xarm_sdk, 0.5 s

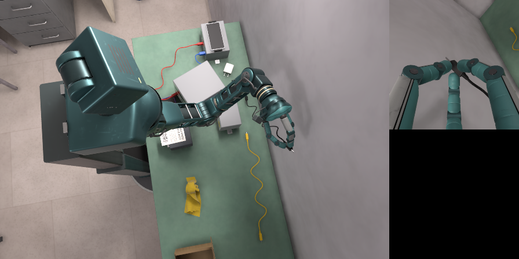R 508 -136 442, 26 -92 -31, -9 29 -95, 11, tips 0 -13 152, 13 7 153, -12 7 153. Base. Camera 196 -203 1253, 3 19 -98, 99 -17 0
arm.set_servo_cartesian([508.4, -135.9, 442.3, -107.9, -0.2, -164.2])
arm.set_gripper_position(65)
arm.move_thumb(0.0, -13.1, 152.2)
arm.move_index(12.5, 7.2, 153.1)
arm.move_middle(-12.4, 7.1, 152.6)
base.move(0.0, 0.0, 0.0)

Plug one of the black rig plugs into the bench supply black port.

arm.set_servo_cartesian([499.2, -204.5, 537.2, -98.8, -0.3, -165.0])
arm.set_gripper_position(0)
arm.move_index(7.5, 4.2, 150.1)
arm.move_middle(-6.4, 4.2, 149.8)
base.move(0.1, 0.0, 0.0)
